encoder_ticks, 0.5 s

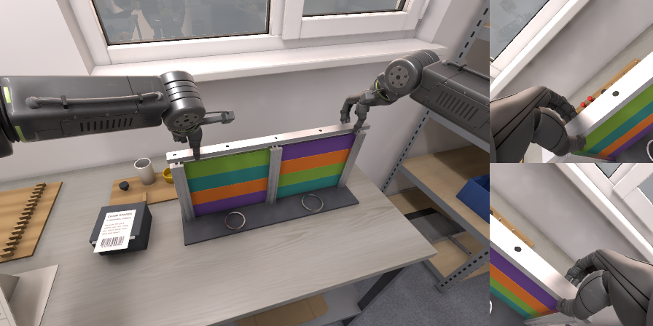R joints 95 69 -89 81 83 -61 13, 594 -441 252, -1 0 -100, 100 1 -1, 23, tips 12 19 104, 20 55 105, 5 55 105, -8 36 47, -18 35 42. L joints 111 12 -110 86 75 -67 81, 589 -25 253, -1 -1 -100, -100 -2 1, 23, tips 12 -20 105, 19 -55 106, 6 -56 106, -9 -36 47, -18 -35 42. Torso joints 676. Base. Head -15 41. Camera 136 -24 603, 72 -19 -66, -26 -97 0
3133,2833,1038,2972,2992,1356,2201,23,12,19,104,20,55,105,5,55,105,-8,36,47,-18,35,42,3311,2181,800,3030,2900,1286,2974,23,12,-20,105,19,-55,106,6,-56,106,-9,-36,47,-18,-35,42,676,0,0,2048,1878,2519

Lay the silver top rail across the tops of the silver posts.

3127,2835,1038,2978,2988,1362,2207,8,13,38,99,19,46,103,4,46,102,-8,36,47,-18,35,42,3307,2184,798,3035,2893,1288,2980,8,13,-39,99,18,-44,102,5,-48,103,-9,-36,46,-18,-35,42,676,0,0,2048,1880,2519
